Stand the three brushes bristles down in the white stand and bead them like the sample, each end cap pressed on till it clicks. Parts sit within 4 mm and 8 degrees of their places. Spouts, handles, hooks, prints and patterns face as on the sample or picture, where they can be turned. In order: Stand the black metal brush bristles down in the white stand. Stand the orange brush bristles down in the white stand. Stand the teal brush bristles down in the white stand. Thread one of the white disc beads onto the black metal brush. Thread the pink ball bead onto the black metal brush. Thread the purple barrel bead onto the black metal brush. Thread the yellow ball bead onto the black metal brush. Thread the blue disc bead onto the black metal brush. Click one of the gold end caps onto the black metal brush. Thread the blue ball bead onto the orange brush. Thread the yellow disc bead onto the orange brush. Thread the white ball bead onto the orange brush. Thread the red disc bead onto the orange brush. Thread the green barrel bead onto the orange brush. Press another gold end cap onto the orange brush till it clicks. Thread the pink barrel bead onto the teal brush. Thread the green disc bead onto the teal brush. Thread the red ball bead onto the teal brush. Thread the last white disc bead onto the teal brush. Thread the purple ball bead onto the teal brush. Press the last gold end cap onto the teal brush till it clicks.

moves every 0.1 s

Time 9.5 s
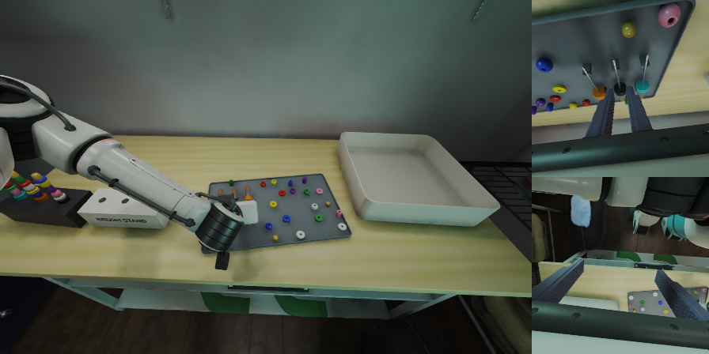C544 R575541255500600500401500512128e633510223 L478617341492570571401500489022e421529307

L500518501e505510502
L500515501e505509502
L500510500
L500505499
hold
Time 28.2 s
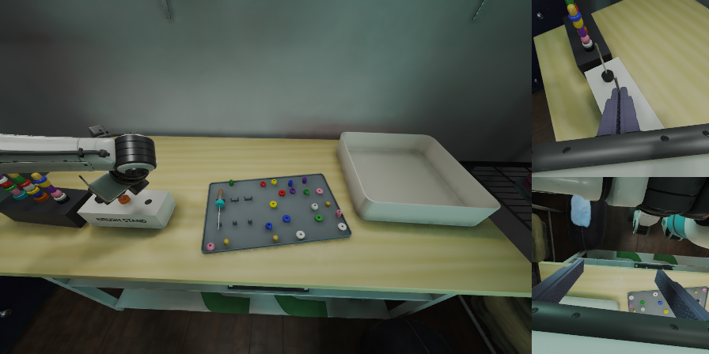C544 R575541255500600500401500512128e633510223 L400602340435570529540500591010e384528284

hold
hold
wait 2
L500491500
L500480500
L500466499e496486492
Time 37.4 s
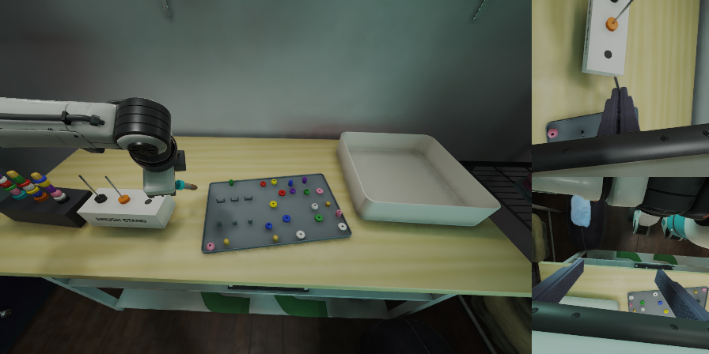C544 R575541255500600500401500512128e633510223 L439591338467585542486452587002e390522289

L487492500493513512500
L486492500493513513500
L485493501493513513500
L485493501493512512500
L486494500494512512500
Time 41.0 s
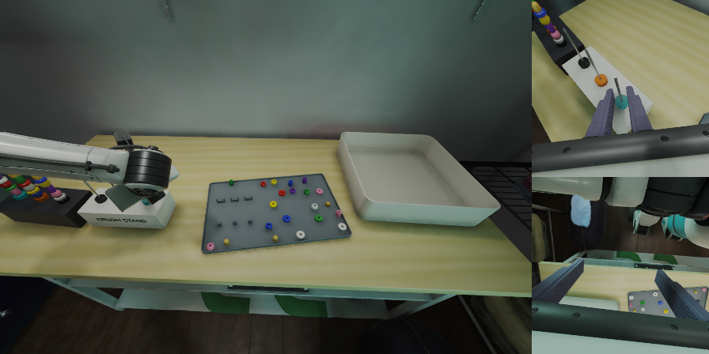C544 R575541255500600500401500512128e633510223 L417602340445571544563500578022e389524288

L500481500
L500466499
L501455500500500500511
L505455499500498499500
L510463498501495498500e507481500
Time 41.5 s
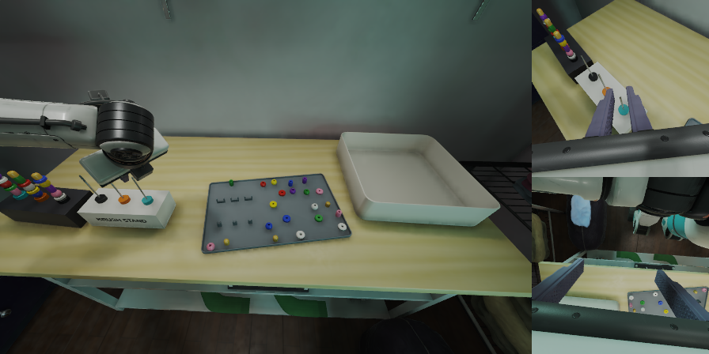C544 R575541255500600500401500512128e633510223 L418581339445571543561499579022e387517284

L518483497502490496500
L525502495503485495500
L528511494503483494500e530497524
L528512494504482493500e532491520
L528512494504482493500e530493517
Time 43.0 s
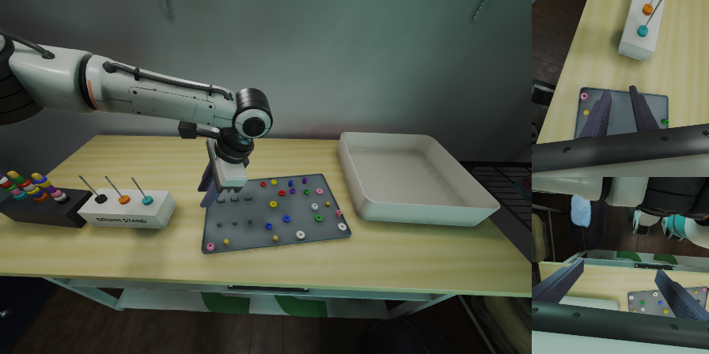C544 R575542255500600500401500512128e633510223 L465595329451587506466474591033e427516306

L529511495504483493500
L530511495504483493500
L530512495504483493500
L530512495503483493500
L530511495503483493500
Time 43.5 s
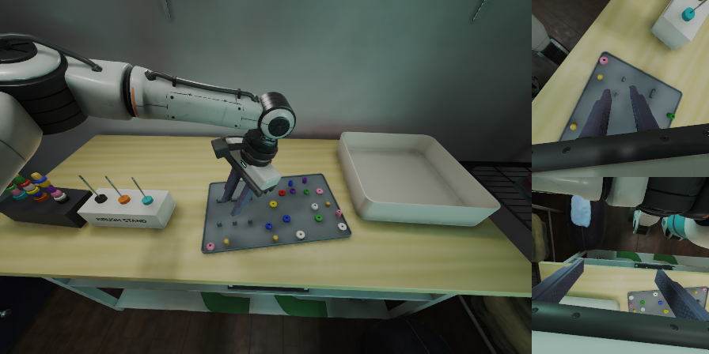C544 R575541255500600500401500512128e633510223 L481602326462592498436475572033e436520308

L531511495504483493500e513505502
L531511495504483493500e513503501
L531511495504483493500e510506501
L531511496504483493500e509513502
L531511497504483493500
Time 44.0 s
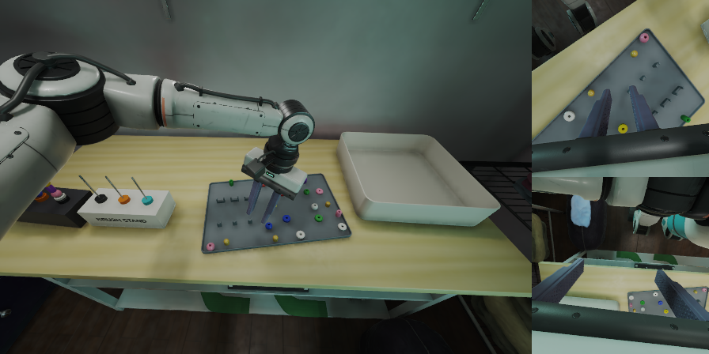C544 R575541255500600500401500512128e633510223 L498608324475597495413480545033e443525309

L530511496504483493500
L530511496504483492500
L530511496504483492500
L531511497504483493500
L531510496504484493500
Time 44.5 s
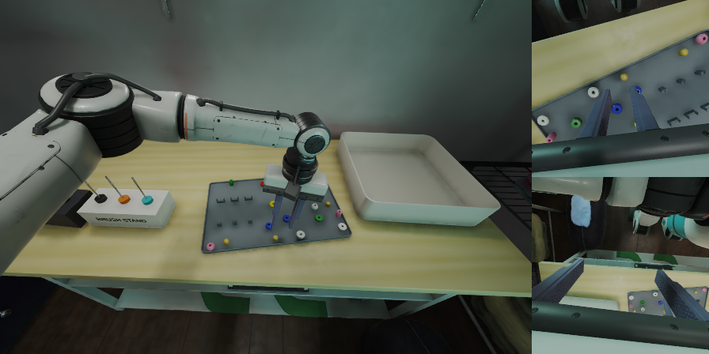C544 R575541255500600500401500512128e633510223 L515614321490599496401491513033e449530309

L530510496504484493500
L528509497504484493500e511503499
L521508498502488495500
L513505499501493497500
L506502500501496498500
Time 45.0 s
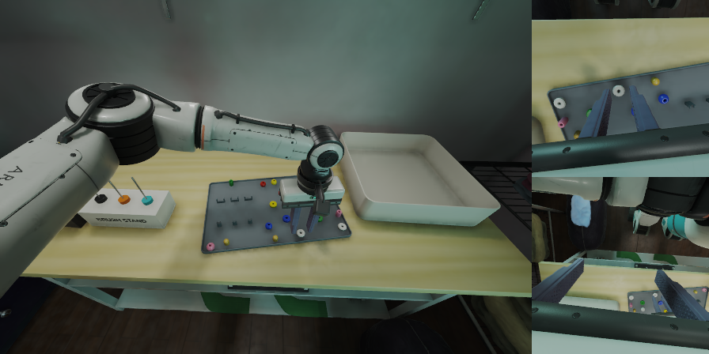C544 R575541255500600500401500512128e633510223 L527618320499600499400499491033e455532309

L502500500
hold
hold
L502500507
L504500515
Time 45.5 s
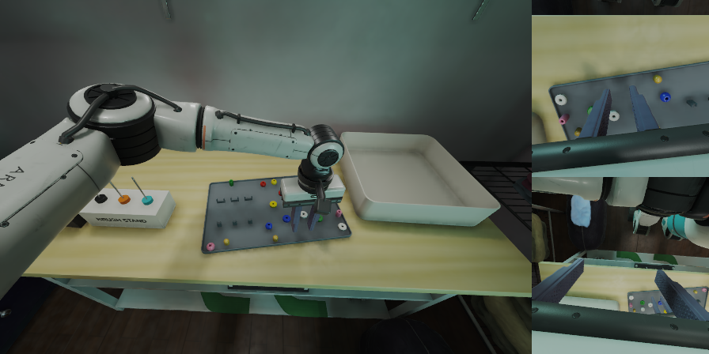C544 R575541255500600500401500512128e633510223 L527618322500600500400500490033e455533309

L507500525
L508500532
L507500527
L505500518
L502500509
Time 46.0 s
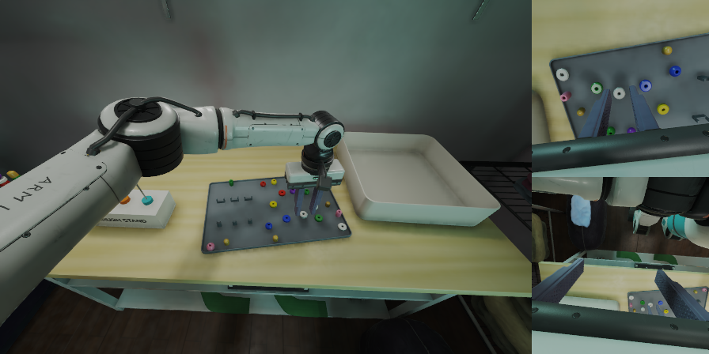C544 R575541255500600500401500512128e633510223 L531618335500600499400500490033e462536307

hold
hold
hold
L500500501500502500500
L501501502500504500500
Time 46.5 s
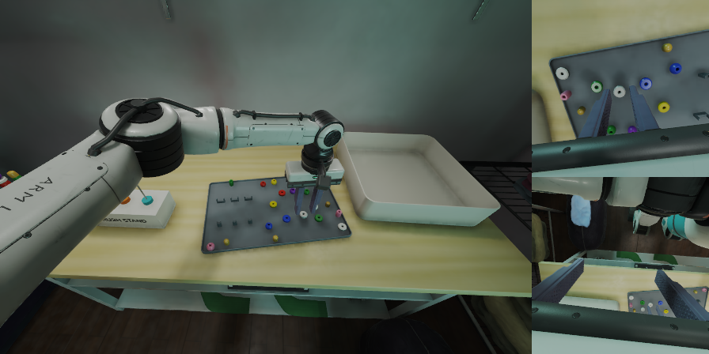C544 R575541255500600500401500512128e633510223 L531618335500600500400500492033e462537307

L501502503500507500500
L501504504500509500500
L501511504e504503499
L501518502500502500500
L500516501
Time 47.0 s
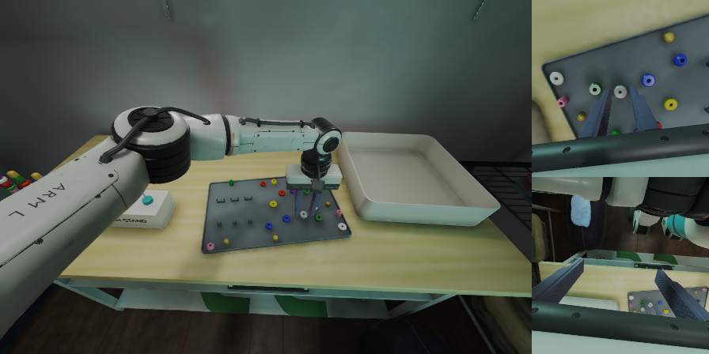C544 R575541255500600500401500512128e633510223 L532624337500600499400500502033e465539307

L500511500
L500505500
L500502500
hold
L500500500501500500467
hold
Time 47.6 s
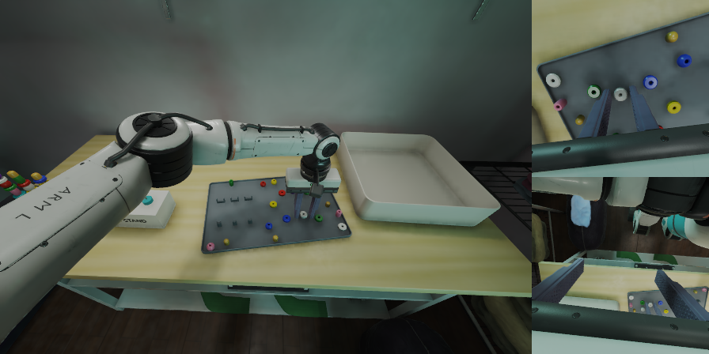C544 R575541255500600500401500512128e633510223 L532626337500600500400500502033e465541306

L499500500500500500500
hold
L500500500
hold
hold
hold
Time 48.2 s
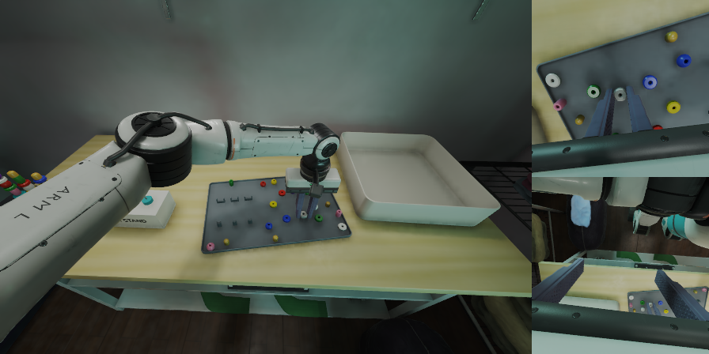C544 R575541255500600500401500512128e633510223 L531626337500600500400500502023e465541306

L500492500
L498482500
L489471500
L477465500
L463470501e459476506
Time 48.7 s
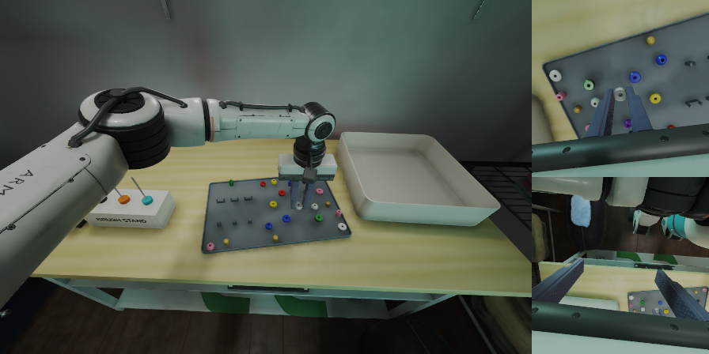C544 R575541255500600500401500512128e633510223 L524612337500600501400500502023e457534308

L453479501
L449483501
L448483501
L448484500e452488494
L448484501e455488491
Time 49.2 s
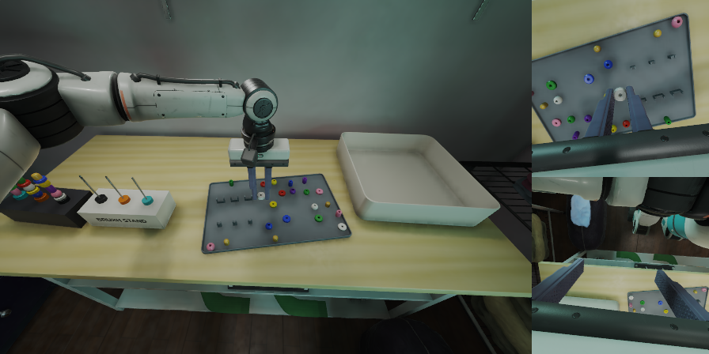C544 R575542255500600500401500512128e633510223 L496603338501600501400501502023e430526308

L448484501e456490488
L449484500
L449483500499501501500
L449483501
L448483501
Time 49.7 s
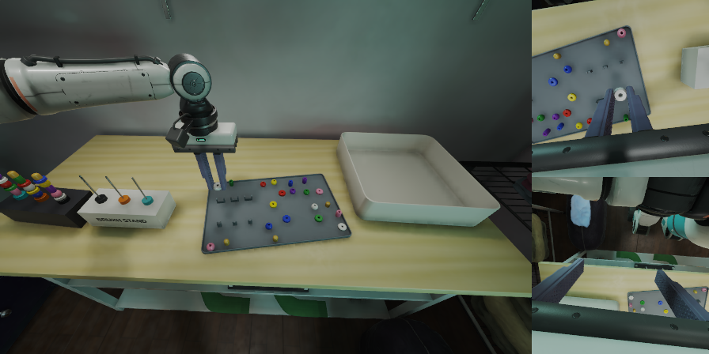C544 R575542255500600500401500512128e633510223 L471594338500600500400500503023e406522300

L448484501e465495477
L449484501e468496476
L449484501e471499476
L449484501e473499475
L449483501
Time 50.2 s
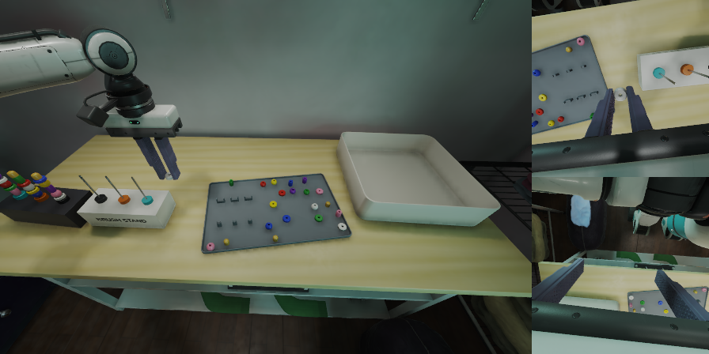C544 R575541255500600500401500512128e633510223 L439584339500600500400500503023e388521287

L449483501
L448484501
L448487501
L448488501500501501500
L447490501
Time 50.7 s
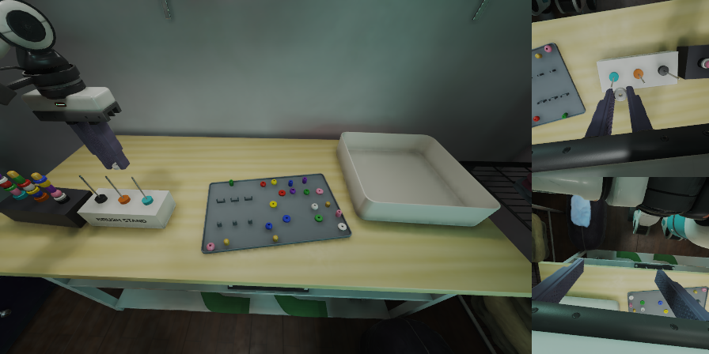C544 R575541255500600500401500512128e633510223 L411576340500600500400500504023e378524275

L447493501e490501484
L447495501
L451496501
L463499501
L476500501
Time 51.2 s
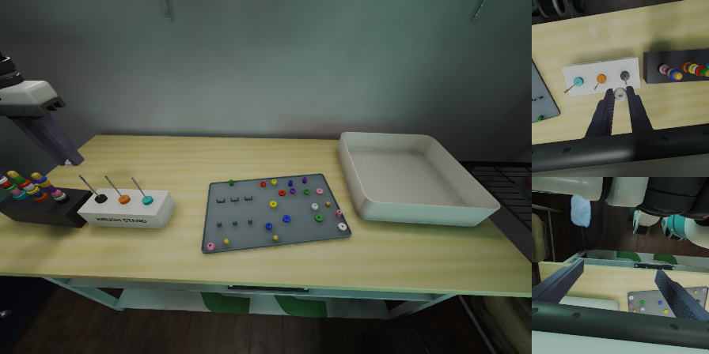C544 R575541255500600500401500512128e633510223 L386575341500600500400500504023e374525269

L488500501
hold
hold
hold
hold
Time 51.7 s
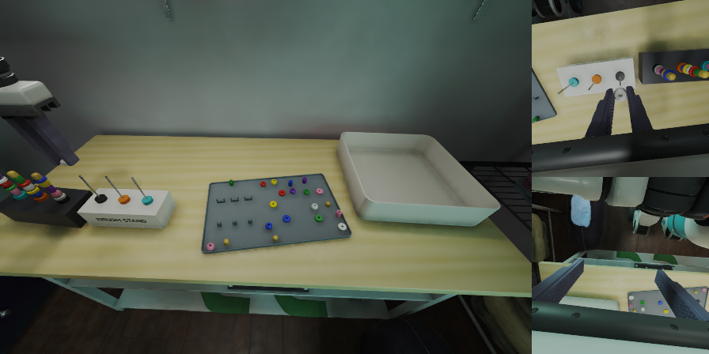C544 R575541255500600500401500512128e633510223 L384575341500600500400500504023e373525269

L501508499
L500517499
L499521499
L499521500
L500518500
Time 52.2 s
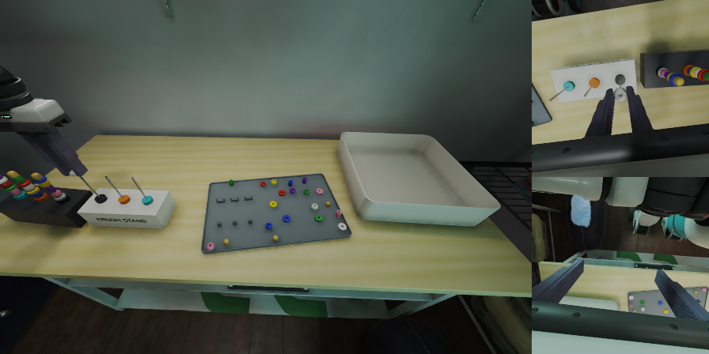C544 R575541255500600500401500512128e633510223 L384584340500600500400500504023e372528268

L500516500
L500523500
L500531500
L500536500e498506496
L500535500e499503498
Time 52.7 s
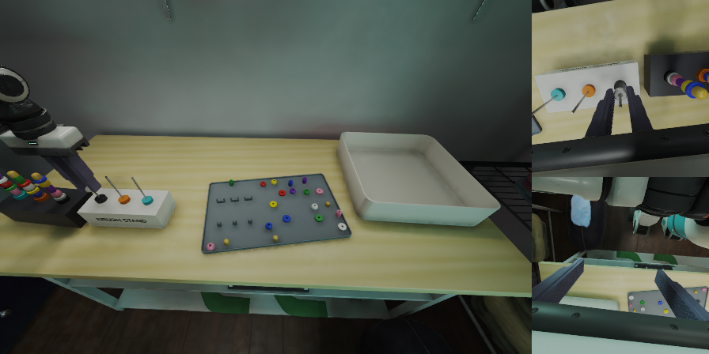C544 R575541255500600500401500512128e633510223 L384597340500600499400500504023e371531267

L500526500e499504498
L500517500501500500512
L500508500
L500502500
hold
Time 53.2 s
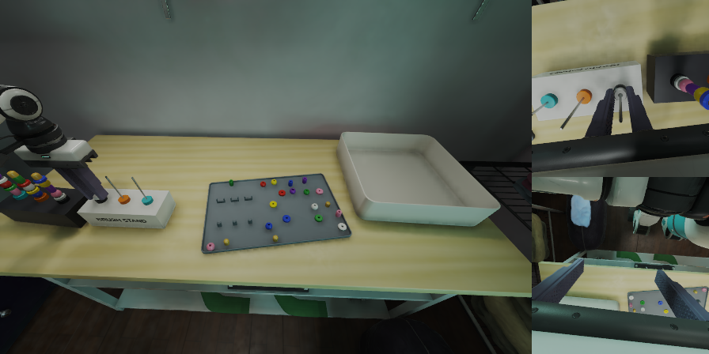C544 R575541255500600500401500512128e633510223 L384606340500600500400500504023e371533266

hold
hold
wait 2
L500492500
L500481500
L500467500
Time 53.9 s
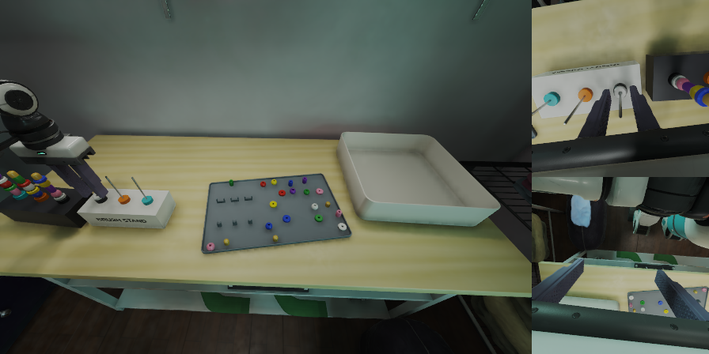C544 R575541255500600500401500512128e633510223 L384602340500600501400500504035e371532266

L500455500
L502449500
L506450498
L521465493499500500500e503487502
L537482487
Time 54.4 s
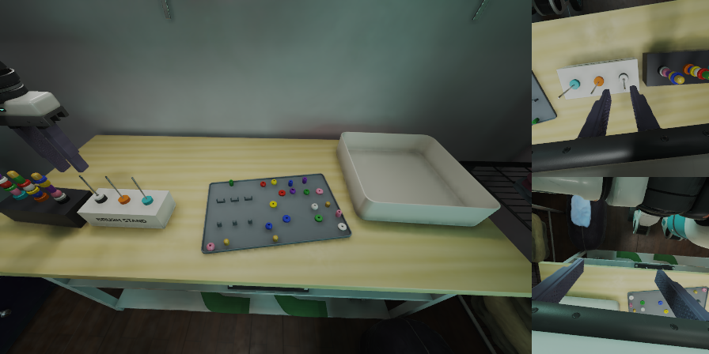C544 R575541255500600500401500512128e633510223 L388578339500600501400500504035e372527267

L546498484
L548511483499500499495
L548519484
L547523484500500499500
L546526484
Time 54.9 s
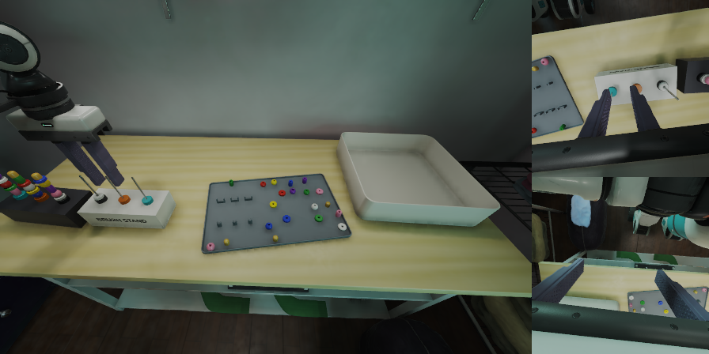C544 R575541255500600500401500512128e633510223 L414583330499600500400499504035e373527268

L544528485e505499509
L543530485
L543529485
L543529485
L543529486
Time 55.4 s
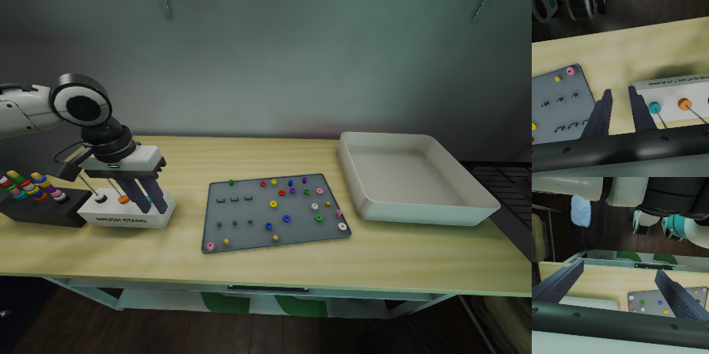C544 R575541255500600500401500512128e633510223 L435597322499600500400499504030e378527276

L543529485
L542528485
L541527486e524503527
L539526487e528502527
L530520490e522505520
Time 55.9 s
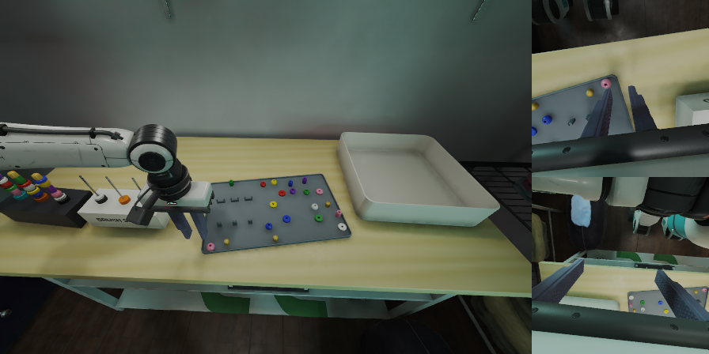C544 R575542255500600500401500512128e633510223 L460615313500600500400500504030e391530291

L519513493
L509505497
hold
hold
hold
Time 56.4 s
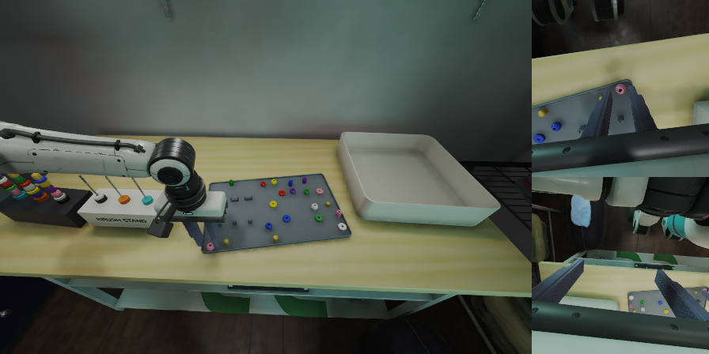C544 R575541255500600500401500512128e633510223 L465618311500600500400500504030e394531294

L500506500
L500513500
L499514500
L500511500
L500506500
